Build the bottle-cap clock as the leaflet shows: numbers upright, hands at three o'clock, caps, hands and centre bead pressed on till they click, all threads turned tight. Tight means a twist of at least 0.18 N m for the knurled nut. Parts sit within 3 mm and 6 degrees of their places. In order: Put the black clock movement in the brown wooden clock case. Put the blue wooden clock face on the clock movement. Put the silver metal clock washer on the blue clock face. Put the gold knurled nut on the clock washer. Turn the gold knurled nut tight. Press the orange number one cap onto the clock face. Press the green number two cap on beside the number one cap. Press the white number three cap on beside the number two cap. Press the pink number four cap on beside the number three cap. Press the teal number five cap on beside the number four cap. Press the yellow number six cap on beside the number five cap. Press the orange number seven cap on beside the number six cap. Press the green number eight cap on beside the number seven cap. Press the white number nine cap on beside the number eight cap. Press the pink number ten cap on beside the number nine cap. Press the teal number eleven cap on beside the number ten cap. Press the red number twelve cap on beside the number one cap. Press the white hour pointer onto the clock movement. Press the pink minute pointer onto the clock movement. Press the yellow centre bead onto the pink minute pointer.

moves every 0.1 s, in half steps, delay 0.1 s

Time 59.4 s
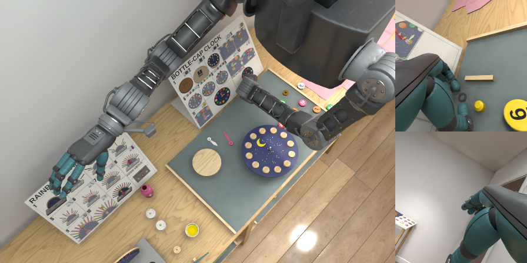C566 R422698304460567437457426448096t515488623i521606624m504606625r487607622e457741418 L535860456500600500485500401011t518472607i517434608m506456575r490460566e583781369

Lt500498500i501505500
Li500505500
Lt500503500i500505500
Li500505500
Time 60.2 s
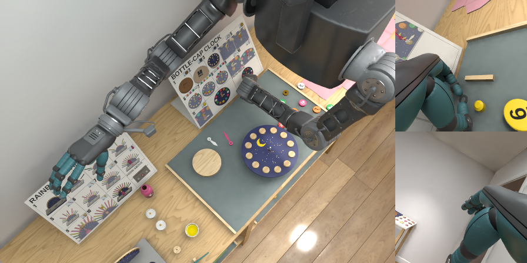C566 R422698304460567437457426448096t515488623i521606624m504606625r487607622e457741418 L535860455499600500485500401006t518472606i519445608m506456574r490460566e583781369

Lt500497499i500501499m500500499
Lt500495498i500502498m500500497r500500497
hold
Lm500500497r500500497
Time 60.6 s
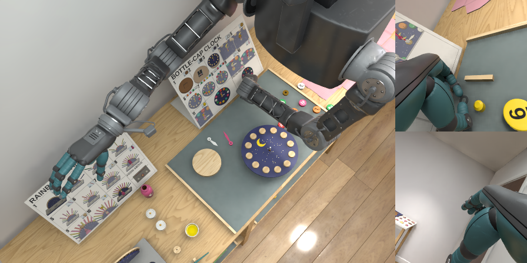C566 R422698304460567437457426448096t515488623i521606624m504606625r487607622e457741418 L535860455500600500485499401005t518470606i519445608m506456573r490460564e583781369

Lt500498499m500500497r500500497
Lm500500497
Lm500500497r500500497
L500500500
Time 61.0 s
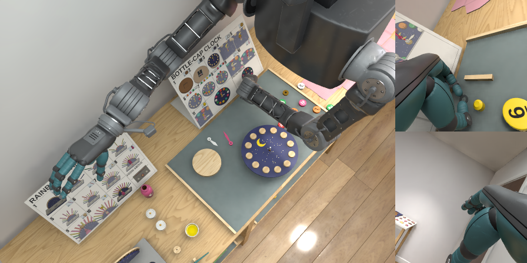C566 R422698304460567437457426448096t515488623i521606624m504606625r487607622e457741418 L535860455500600500485499401005t518470607i519444608m506456569r490460561e583781369

L500496500m500500497r500499498
L500492502e508502506
L500488502m500499498r500499499e513504509
L500486502t499500499r500499500e514504507
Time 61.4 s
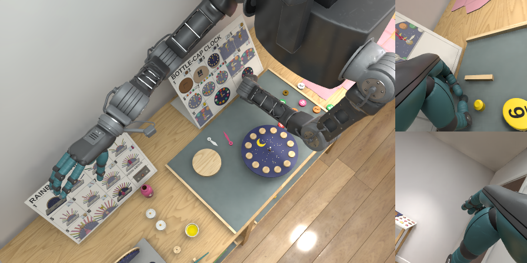C566 R422698304460567437457426448096t515488623i521606624m504606625r487607622e457741418 L535859455499600500485499401004t518470607i519444608m507456566r490459558e585782369

L501480488m500500501r500499501e516504491
L506474472
L511472441m500501502r500500501
L517472415i501503499r500501501
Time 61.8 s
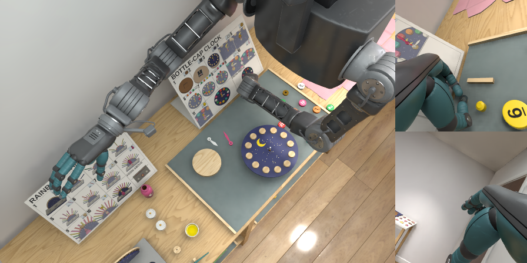C566 R422698304460567437457426448096t515488623i521606624m504606625r487607622e457741418 L536855453499600500485499401005t517471607i519445608m507456566r490458559e588782367

L522472399
L524474394
L522476395t499498499i500503498
L522478395t500497499i500504498
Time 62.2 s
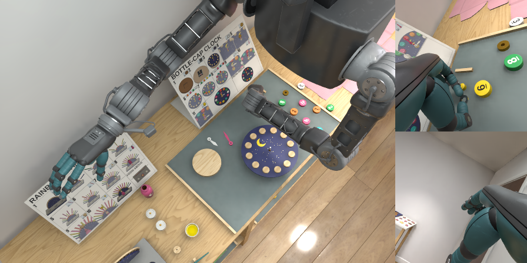C566 R422698304460567437457426448096t515488623i521606624m504606625r487607622e457741418 L539849433499600499485499401005t517471607i519445608m507457567r490459560e596781350

L520476393500500498500t500496498i501505497m500499499r500499499
L522476393m500499498
L520476395r500499498
L522478395
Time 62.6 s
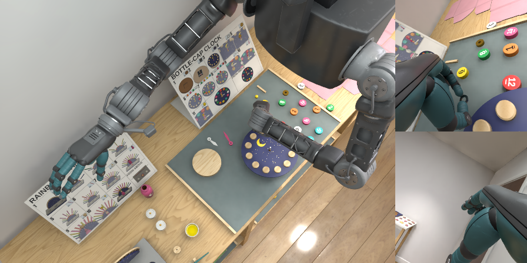C566 R422698304460567437457426448096t515488623i521606624m504606625r487607622e457741418 L544843408499600499485499401004t518469607i519444609m507456566r490458559e607773330

L522480395m500500499
L522484395
L517496415
L509512443
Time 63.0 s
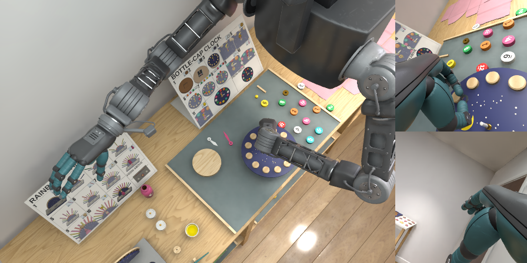C566 R422698304460567437457426448096t515488623i521606624m504606625r487607622e457741418 L548839386499600499485499401004t518469607i519444609m507456565r490458558e616765319

L505516474
hold
hold
hold
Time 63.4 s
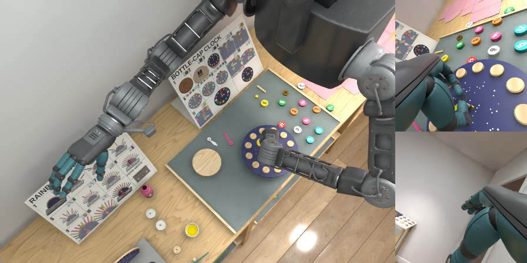C566 R422698304460567437457426448096t515488623i521606624m504606625r487607622e457741418 L549841380499600499485499401004t518469607i519444609m507456565r490458558e617764318

hold
L496502500
L492502502502500500500
L490502505
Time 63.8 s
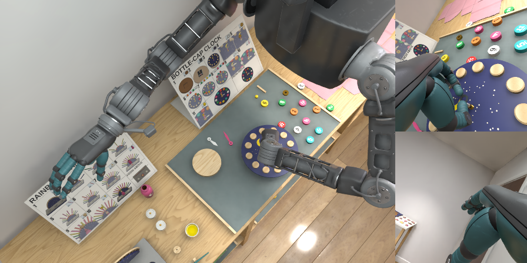C566 R422698304460567437457426448096t515488623i521606624m504606625r487607622e457741418 L549842381499600500485500401004t518469607i519444609m507456565r490458558e616764318

L492506502
L496510502
L500512500
L500512500
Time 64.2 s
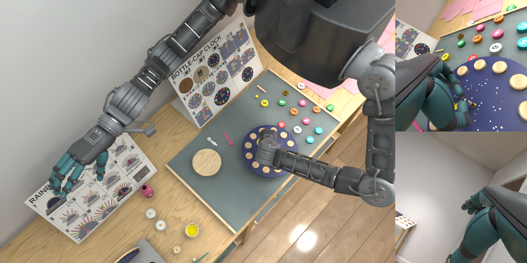C566 R422698304460567437457426448096t515488623i521606624m504606625r487607622e457741418 L548844381499600500485500401004t518469607i519444609m507456565r490458558e615765319

L500512500
L500510502
L500512500
L500512500
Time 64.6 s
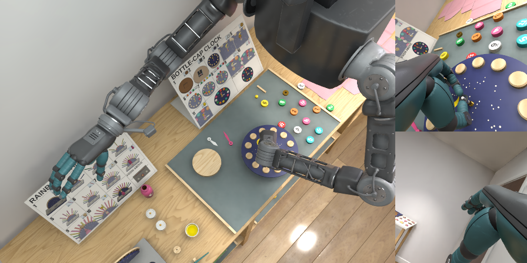C566 R422698304460567437457426448096t515488623i521606624m504606625r487607622e457741418 L548846381499600500485500401004t518469607i519444609m507456565r490458558e614766320

L500512500
L500512502
L500512500
L500510500
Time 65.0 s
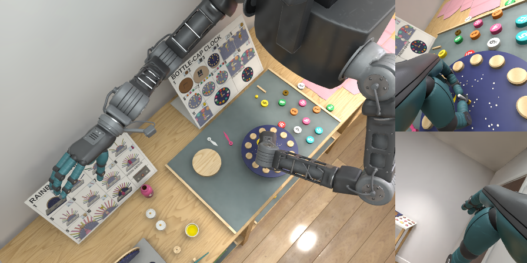C566 R422698304460567437457426448096t515488623i521606624m504606625r487607622e457741418 L547849381500600500485500401004t518469607i519444609m507456565r490458558e614767321

L500510500
L500510500
L500510500
L500510500
